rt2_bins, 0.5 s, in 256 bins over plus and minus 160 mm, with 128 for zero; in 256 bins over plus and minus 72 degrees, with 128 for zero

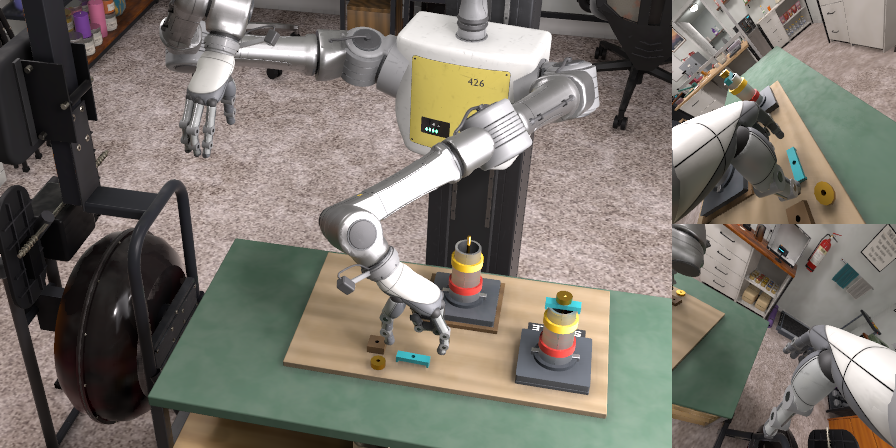R 594 -320 1121, 0 0 -100, 100 0 0, 104, tips 9 -10 133, 25 112 135, 7 113 135, -11 113 131. L 777 140 917, 0 0 -100, 18 -98 0, 48, tips 11 -7 134, 16 -95 135, 7 -47 80, -11 -43 71. Base. Camera 1946 521 2029, -75 -33 -58, -40 92 -1

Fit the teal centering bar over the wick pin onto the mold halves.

0 128 128 128 128 128 128 0 128 128 128 128 128 128 128 128 128 128 128 128 127 128 116 128 128 128 153 129 124 128 128 133 128 128 128 128 128 128 128 128 128 128
